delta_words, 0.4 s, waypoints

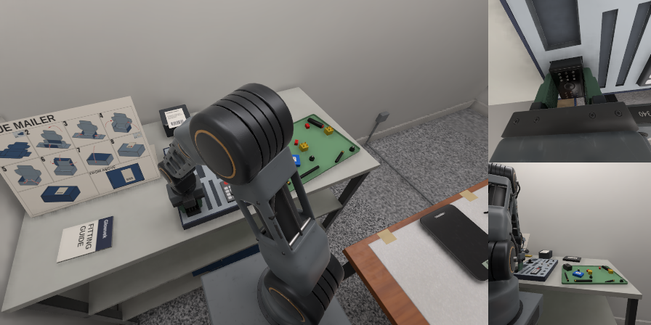R -171 625 347, 0 100 0, 92 0 39, 43. Base. Head -21 50. Camera 672, 0 77 64, 100 0 0

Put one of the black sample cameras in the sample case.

R right 0 open 15 B500500500 E503499
